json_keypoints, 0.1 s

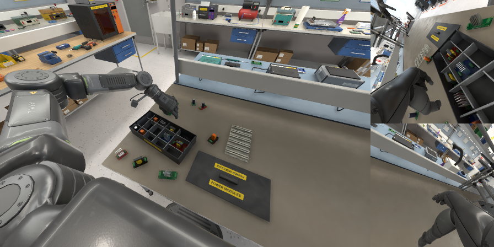R 381 -423 1174, 0 0 -100, 88 -48 0, 96, tips 15 -12 123, 21 106 124, 4 106 125, -13 107 122, -28 104 102. L 464 287 942, 25 -4 -97, 11 99 -1, 28, tips 15 -17 124, 15 -77 125, 7 -44 74, -10 -40 66, -22 -39 60. Base. Head 23 49. Camera 69 31 1423, 59 26 -76, 40 -92 -1
{"right": {"points": [380.3, -423.0, 1293.6, 329.6, -395.1, 1173.5, 431.7, -450.3, 1173.7], "thumb": [15.0, -12.0, 123.1], "index": [21.1, 105.7, 124.2], "middle": [4.0, 106.3, 125.3], "ring": [-12.5, 106.7, 121.6], "little": [-28.1, 104.4, 102.2]}, "left": {"points": [433.8, 292.1, 1057.9, 466.7, 311.1, 941.6, 461.5, 263.1, 942.3], "thumb": [15.1, -16.9, 124.4], "index": [15.0, -76.7, 125.2], "middle": [6.6, -43.7, 73.6], "ring": [-10.1, -40.0, 66.0], "little": [-21.6, -39.2, 59.6]}, "base": [0.0, 0.0, 0.000], "head": [0.410, 0.855]}

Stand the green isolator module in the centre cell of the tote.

{"right": {"points": [380.2, -423.0, 1293.6, 329.6, -395.1, 1173.5, 431.6, -450.3, 1173.7]}, "left": {"points": [486.9, 336.7, 1058.2, 519.0, 357.1, 941.9, 515.9, 309.1, 942.6], "thumb": [15.3, -16.3, 124.4], "index": [15.0, -76.6, 125.2], "middle": [6.6, -43.7, 73.7], "ring": [-10.2, -40.1, 66.2], "little": [-21.0, -39.2, 59.1]}, "head": [0.409, 0.854]}
